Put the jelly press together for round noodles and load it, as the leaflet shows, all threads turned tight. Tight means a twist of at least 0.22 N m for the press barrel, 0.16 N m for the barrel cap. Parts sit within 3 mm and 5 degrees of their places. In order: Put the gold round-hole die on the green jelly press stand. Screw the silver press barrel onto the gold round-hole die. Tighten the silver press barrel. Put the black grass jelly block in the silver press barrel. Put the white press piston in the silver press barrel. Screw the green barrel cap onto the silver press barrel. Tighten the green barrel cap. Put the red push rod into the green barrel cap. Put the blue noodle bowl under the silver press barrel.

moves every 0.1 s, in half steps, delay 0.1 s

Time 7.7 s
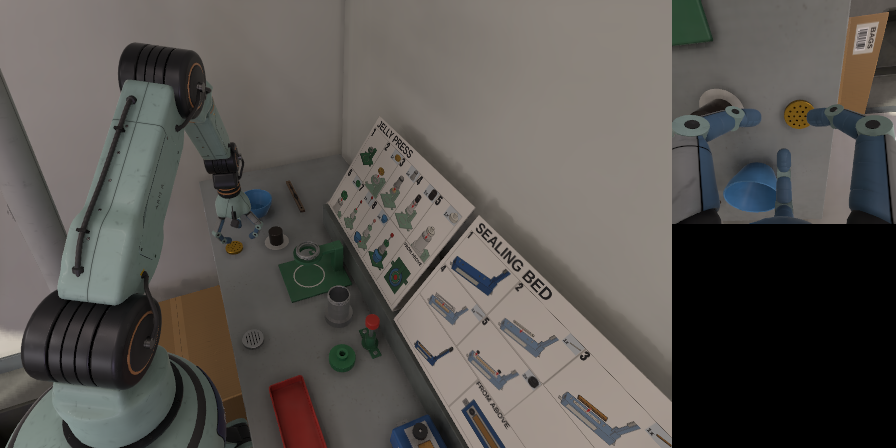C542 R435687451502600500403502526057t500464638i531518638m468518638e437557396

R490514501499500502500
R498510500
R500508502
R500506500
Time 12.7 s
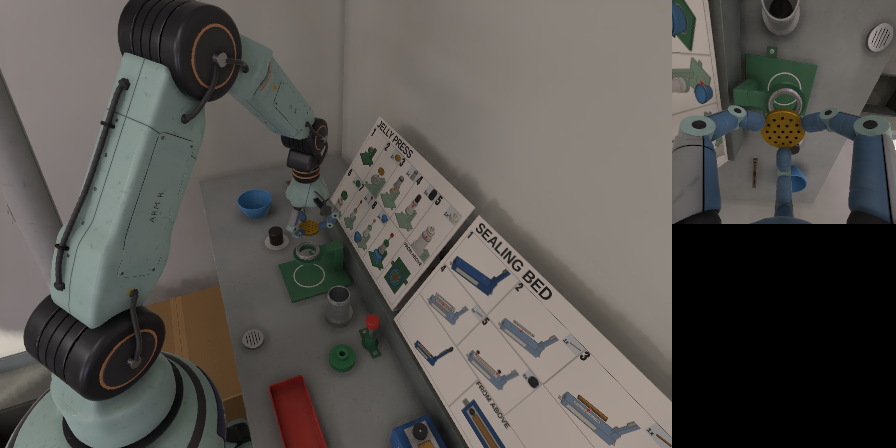C542 R488655423500600500400500501043t500469634i525514633m475514633e459534365

hold
hold
hold
R498514500
R495532503
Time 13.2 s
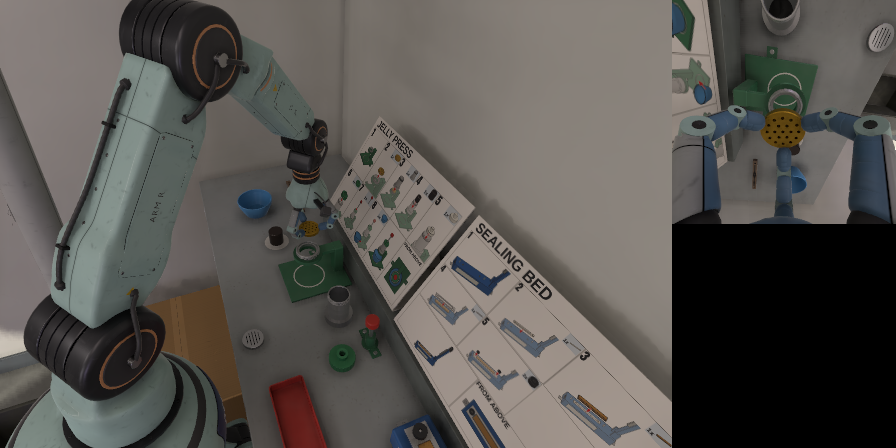C542 R488656423500600500400500501043t500469634i525514633m475514633e459535366

R493550504
R493564504
R496560501
R498544500
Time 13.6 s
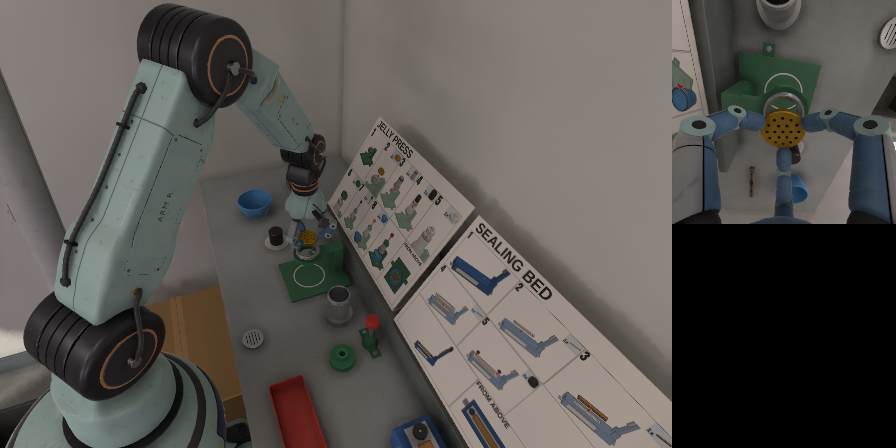C542 R487666424500600500400500501043t500469634i525514633m475514633e462540371

R500528498t500507496i492494496m508494496
R500518500
R500508500
R500502500
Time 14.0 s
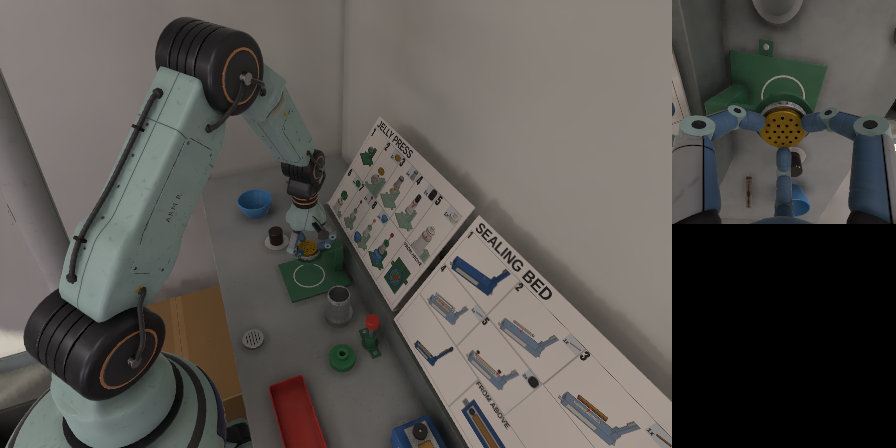C542 R487674424500600500400500501043t500469633i525514633m475514633e464543375

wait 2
Rt500504498i496497498m504497498
R500500500t500501500i499500500m501500500
R500498500t500498503i502501500m498501500
R500496500t500495506i504502502m496502502
R500488500i505503503m495503503
R500478500t500497502i505503505m495503505
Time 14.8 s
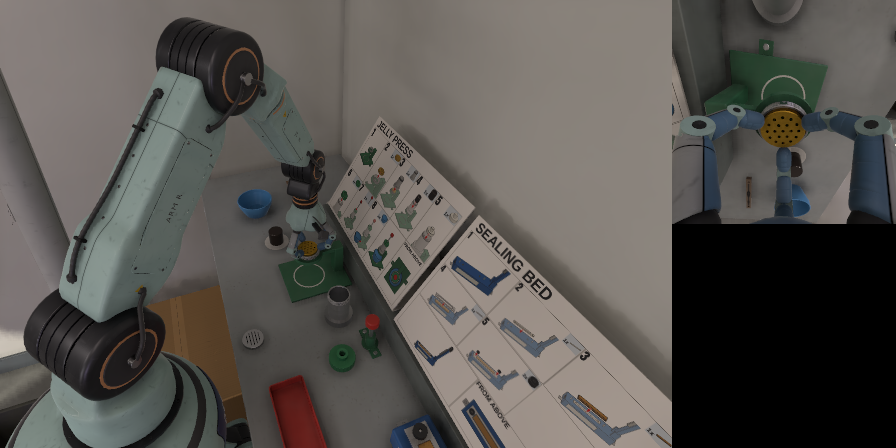C542 R487673424500600500400500501047t500467636i527515633m474515633e464543374

R500466500
R500460500
R500466500t500500499
R500476500
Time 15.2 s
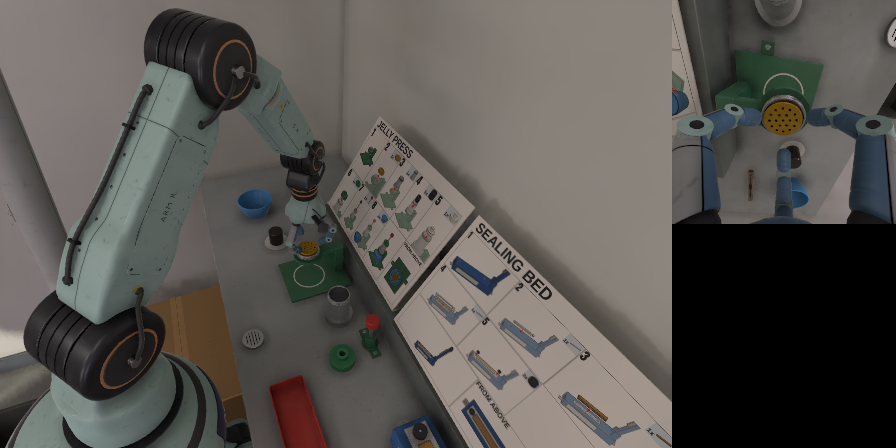C542 R487667424500600500400500501057t500464638i532518638m468518638e462540371

R500490500
hold
hold
Rt500498502i502501501m498501501
Rt500487508i510506507m489506507
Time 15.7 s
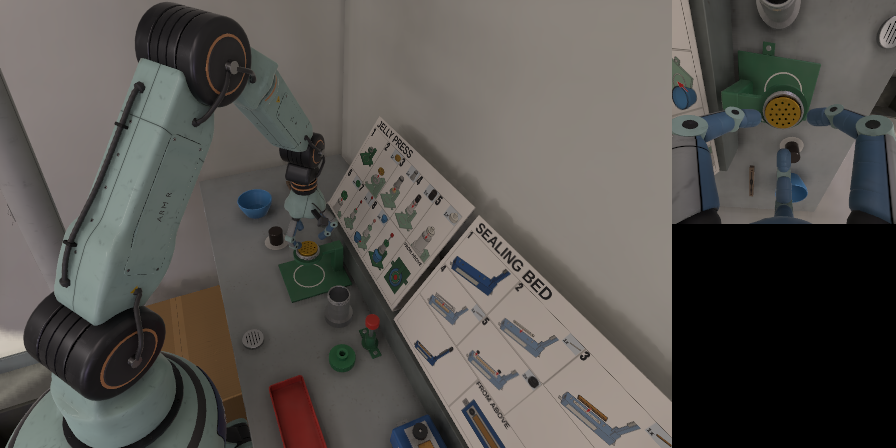C542 R487664424500600500400500501057t500464637i532518638m468518638e461538370

Rt500471511i525515510m475515510
Rt500462507i533520507m467520507
Ri524514503m476514503
Ri517510498m484510498
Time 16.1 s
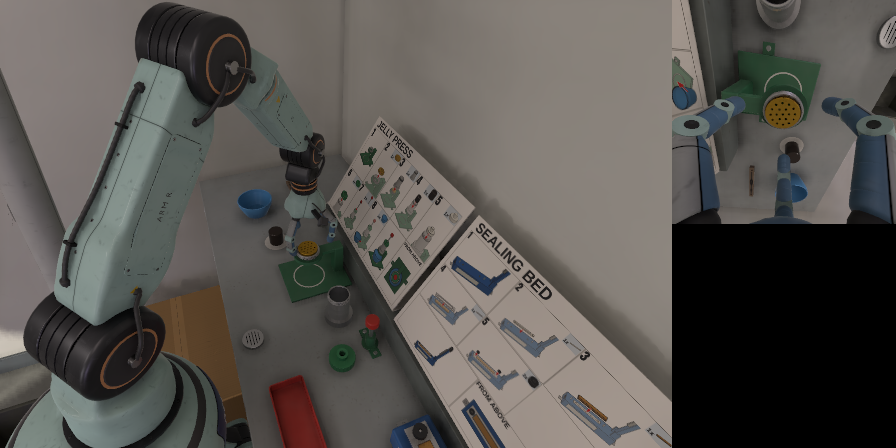C542 R487664424500600500400500501111t500436649i554531648m445531648e461538370

Rt500492498
Rt500494499i504502499m496502499
Rt500496499
hold
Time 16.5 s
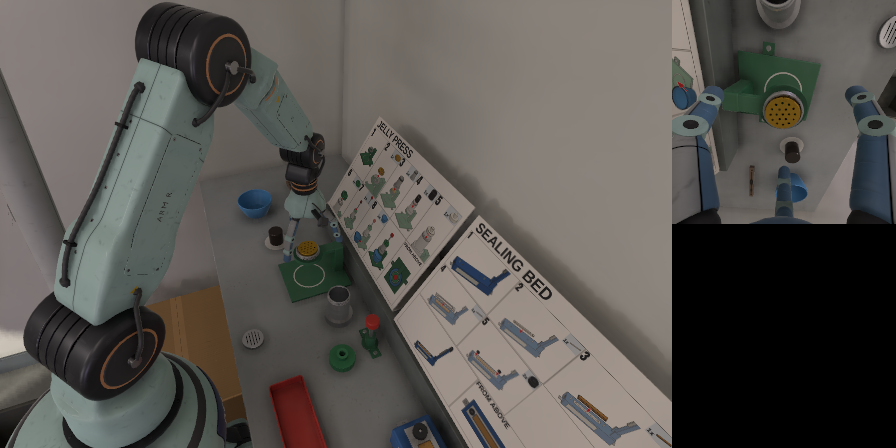C542 R487664424500600500400500501142t500418647i571541647m430541647e461538370

R501496498t500513500i490494500m510494500
R504494493500502500500
R510496483509502496500t500511500i491495500m509495500
R517500471526500487500t500507499i491495499m509495499
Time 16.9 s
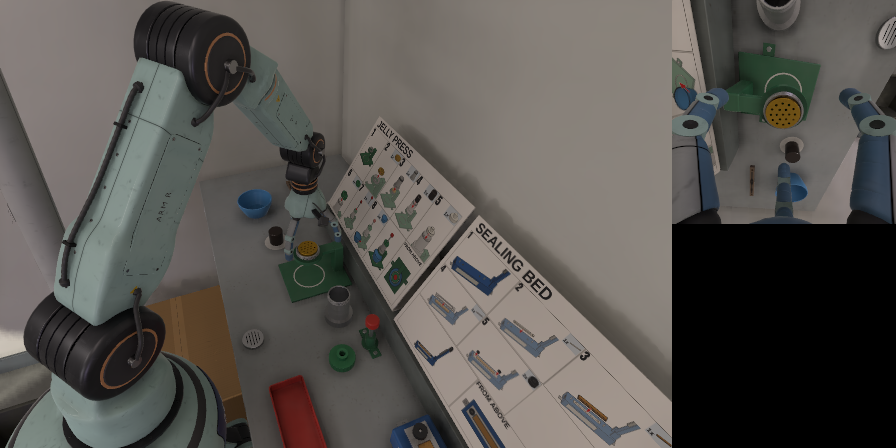C542 R487663424500600500400500502129t500427647i563536647m437536647e461538369

R520504464538496480500t500506500i491495500m509494500
R519504462541492475500t500505500i491495500m510494500
R517504461539486474500t500506500i490494500m510494500
R524506457530484470500t500507500i490494500m510494500
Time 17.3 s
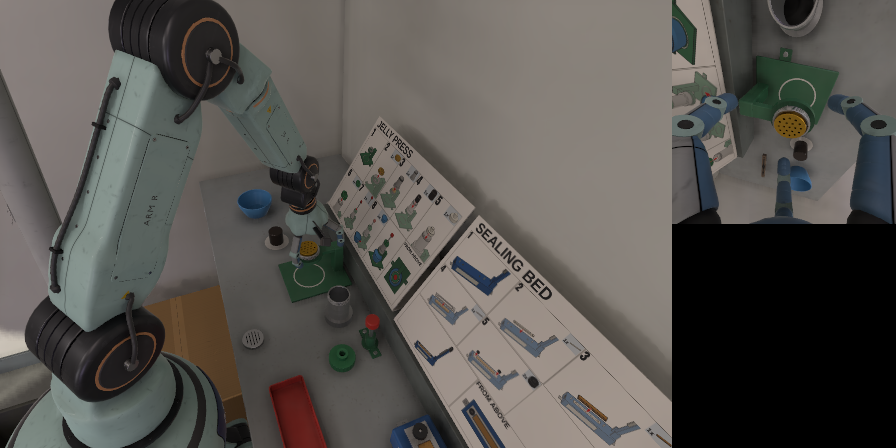C542 R492663417513596525401513501108t500436647i553531647m448530647e460531359

R533508450517482471500t500508500i490494500m510494500
R541508440497476478500t500508500i490494500m509495500
R542512438476470487500t500508500i496498500m504498500
R540514447460472504500t500508500i496498500m504498500
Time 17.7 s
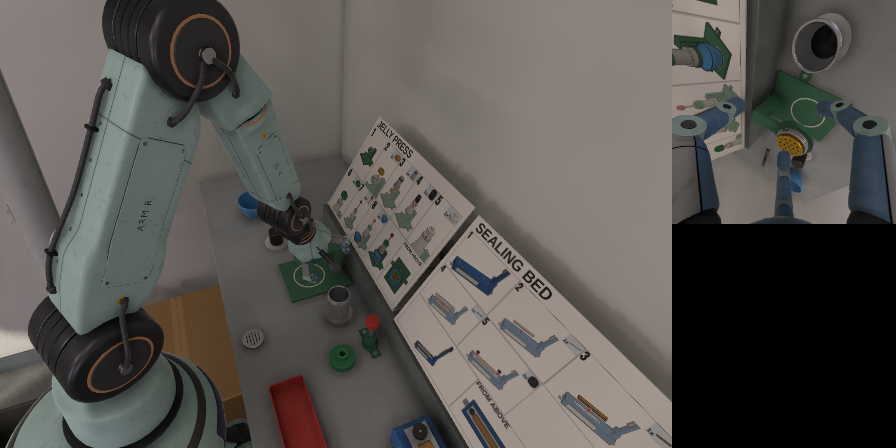C542 R498665406526588539406533488084t500445647i541524647m459523647e462529354

R535512458452478521500t500508500m502499500
R532512465452484531500t500501500i496497500m504498500
R530516470457490534500t500505499i491495498m509495498
R521520478472498521500t500503499i497498499m503498499
